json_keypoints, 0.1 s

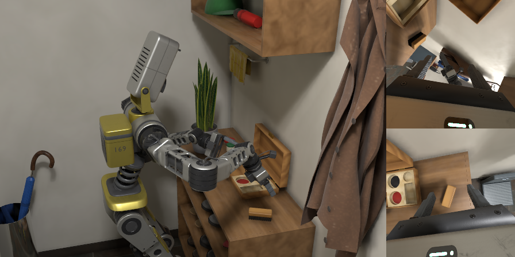R 451 -333 161, 50 0 -86, 0 -100 0, 77. L 411 -88 193, 50 -85 -13, 39 9 92, 88. Base. Camera -268 -1577 1054, 29 86 -41, 95 -32 -1
{"right": {"points": [390.8, -332.9, 264.9, 451.0, -284.1, 161.2, 451.1, -381.1, 161.0]}, "left": {"points": [350.5, 14.3, 208.9, 431.9, -83.4, 242.6, 390.2, -92.7, 143.5]}, "base": [0.0, 0.0, 0.000]}

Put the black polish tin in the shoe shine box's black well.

{"right": {"points": [390.0, -333.8, 264.8, 450.4, -284.9, 161.3, 450.5, -381.9, 160.9]}, "left": {"points": [349.8, 13.5, 208.9, 431.3, -84.2, 242.7, 389.6, -93.5, 143.5]}, "base": [0.6, 0.0, 0.069]}
